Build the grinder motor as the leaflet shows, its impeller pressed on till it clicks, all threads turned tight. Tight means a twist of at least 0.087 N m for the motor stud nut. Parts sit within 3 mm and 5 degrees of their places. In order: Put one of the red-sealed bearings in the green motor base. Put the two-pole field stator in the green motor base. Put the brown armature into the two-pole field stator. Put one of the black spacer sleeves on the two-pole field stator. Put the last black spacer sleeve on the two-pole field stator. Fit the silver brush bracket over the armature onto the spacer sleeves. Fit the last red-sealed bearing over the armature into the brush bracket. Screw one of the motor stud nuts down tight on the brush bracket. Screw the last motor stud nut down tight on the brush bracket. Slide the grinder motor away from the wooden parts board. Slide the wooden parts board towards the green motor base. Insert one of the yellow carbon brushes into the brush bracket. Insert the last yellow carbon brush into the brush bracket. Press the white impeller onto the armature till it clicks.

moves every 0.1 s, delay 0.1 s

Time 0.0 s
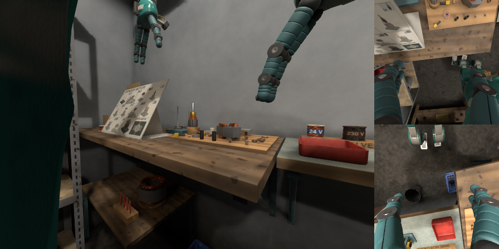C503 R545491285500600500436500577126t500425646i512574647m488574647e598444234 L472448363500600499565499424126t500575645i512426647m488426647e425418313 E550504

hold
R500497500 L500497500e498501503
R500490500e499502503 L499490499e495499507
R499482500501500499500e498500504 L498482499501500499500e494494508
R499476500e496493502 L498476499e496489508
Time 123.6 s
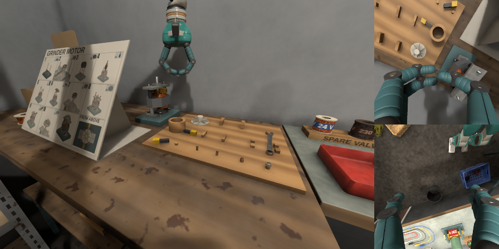C523 R602501199500600500429500571126t500425646i512574647m488574647e593443125 L494505376500600500400500493001t500511629i512490631m488495629e437434330 E544523

L475501541500475501500
L478501536501478501500
L482502530501482500500
L486504523500486500500
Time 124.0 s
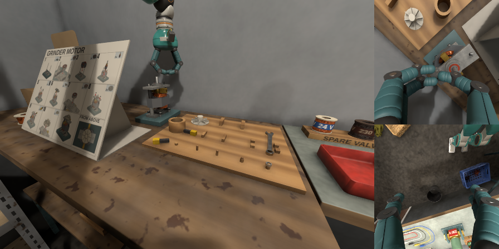C523 R602501199500600500429500571126t500425646i512574647m488574647e593443125 L483506393500600500409500458001t500511629i512490631m488495629e442439332 E544523

L489505516500490500500t500497499i500506497
L495504509501495500500
L499501503
hold
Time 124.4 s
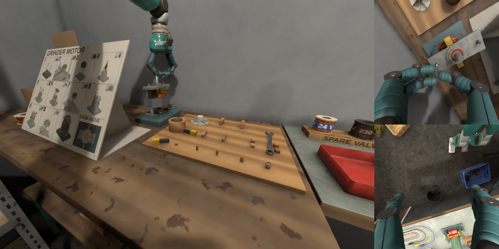C523 R602501199500600500429500571126t500425646i512574647m488574647e593443125 L480508399500600500415500447001t500511630i512490631m488495629e445441333 E544523

hold
hold
L499502501
L499504501
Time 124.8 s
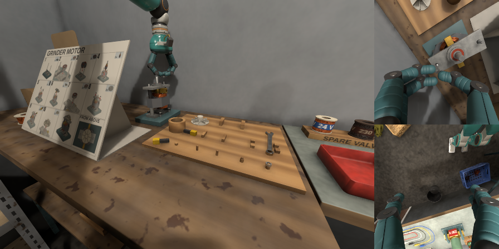C523 R602501199500600500429500571126t500425646i512574647m488574647e593443125 L480508400500600500415500447001t500511630i512490631m488495629e445442333 E544523

L500505501
L500505501
L500505500
L500504500
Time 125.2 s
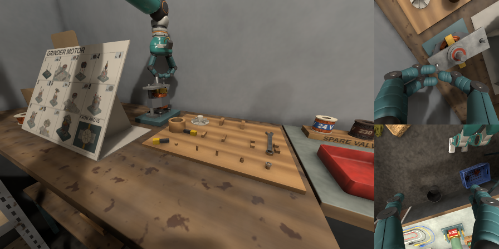C523 R602501199500600500429500571126t500425646i512574647m488574647e593443125 L480510400500600500415500448001t500511630i512490631m488495629e445442334 E544523

L499504500
L500504500
hold
hold
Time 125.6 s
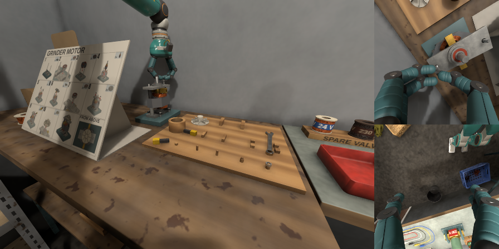C523 R602501199500600500429500571126t500425646i512574647m488574647e593443125 L479511400500600500415500448001t500511630i512490631m488495629e445443334 E544523

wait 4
L499501500
hold
L499502500
L500502500
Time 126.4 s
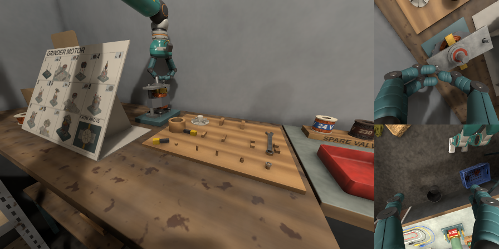C523 R602501199500600500429500571126t500425646i512574647m488574647e593443125 L479512400500600500415500448001t500511630i512490631m488495629e444443334 E544523

L500503500
hold
L500502500
L500502500
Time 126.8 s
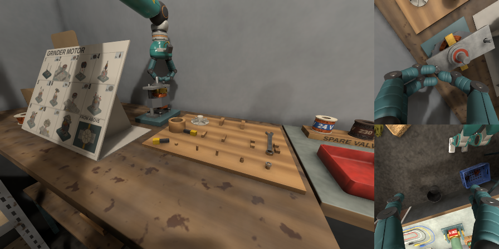C523 R602501199500600500429500571126t500425646i512574647m488574647e593443125 L479513400500600500415500448001t500511630i512490631m488495629e444443334 E544523

L500503500
L500504500
L500504500
L500500500t500496498m500501500
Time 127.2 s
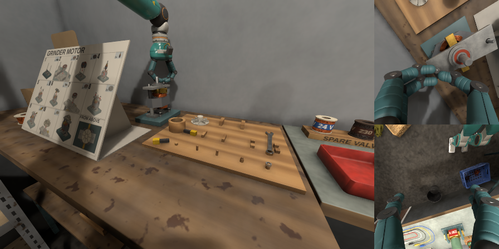C523 R602501199500600500429500571126t500425646i512574647m488574647e593443125 L479514400500600500415501448001t500511630i512490631m488495629e444444334 E544523

Li500506497
hold
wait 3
L501500501500524500500
L502500501500549500500t500495497i500507496m500501500
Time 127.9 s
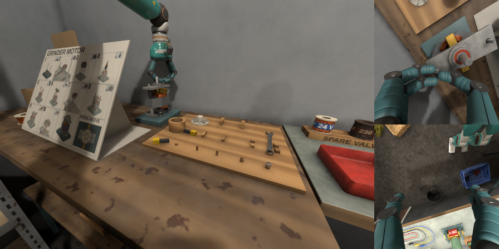C523 R602501199500600500429500571126t500425646i512574647m488574647e593443125 L480514400500600500404500471001t500511630i512490632m488496629e444444334 E544523

L502500501500559500500
L503500500501559500500t500494497i500508496
L503500500501559500500
L502500500500551500500t500496497i500506497
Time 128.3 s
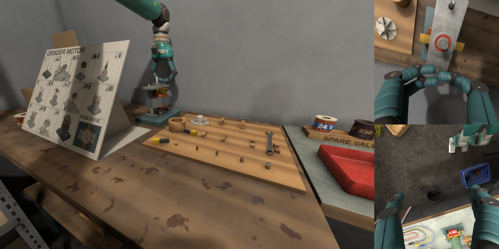C523 R602501199500600500429500571126t500425646i512574647m488574647e593443125 L481514400500600500416500555000t500510631i512490632m488496629e444446335 E544523

L500500500500510500500t500499499i500502499
L499500501500465500500t500501500i500499500m500499500e502496499
L498501501500445500500t500503500i500498500m500497500
L497501500500441500500t500504500i500496500m500496500
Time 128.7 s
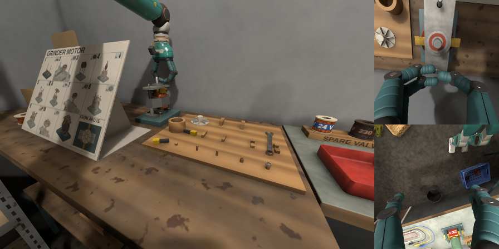C523 R602501199500600500429500571126t500425646i512574647m488574647e593443125 L480514400500600500402500520002t500511630i512489632m488496629e445446335 E544523

L497501499499441500500t500503500i500497500m500495501
L498500499499449500500t500494499i500506499m500502502
L500500500500490500500i500507499
L502500501500535500500
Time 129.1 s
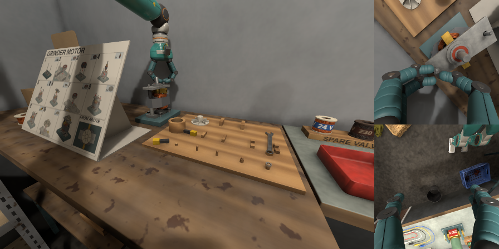C523 R602501199500600500429500571126t500425646i512574647m488574647e593443125 L479514400500600500407500463002t500511631i512490632m488494631e444445335 E544523

L502501501500555500500t500499498i500502498m500500499
L503501500501559500500t500497497i500504497m500500499e501501502
L503501500501560500500t500495496i500505496m500502498
L502500499500552500500t500495497i500505497
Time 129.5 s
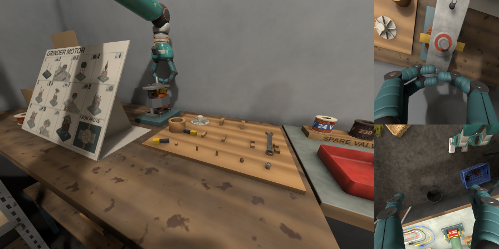C523 R602501199500600500429500571126t500425646i512574647m488574647e593443125 L481514400500600500416500555000t500510630i512489631m488496630e444446335 E544523

L500500500500509500500t500499500i500502500m500501500
L499500501500465500500t500501500i500499500m500498501
L498500501500445500500t500503500i500498500m500496501
L497500500500441500500t500504500i500496500m500495501
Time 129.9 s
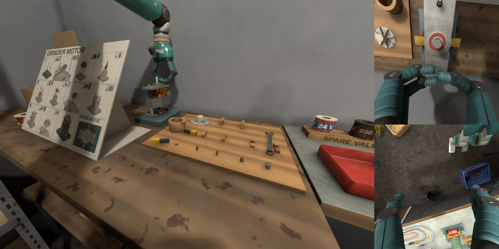C523 R602501199500600500429500571126t500425646i512574647m488574647e593443125 L480514400500600500400500509003t500512630i512488632m488494630e444446335 E544523

L497500500500441500500i500498500m500494500e501494498
L498500499500449500500t500494499i500506499m500502500
L500500500500491500500i500506499
L502501500500535500500i500506499
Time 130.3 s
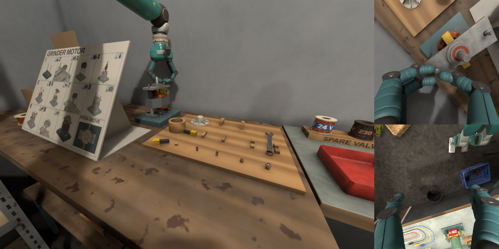C523 R602501199500600500429500571126t500425646i512574647m488574647e593443125 L479514400500600500407500463002t500510630i512489632m488494630e445445334 E544523

L503500501500555500500t500499499i500502499m500499500
L503501500500559500500t500497497i500504497m500500499
L503501500500559500500t500495496i500505496m500501498
L502500499500551500500t500496497i500504497m500502499
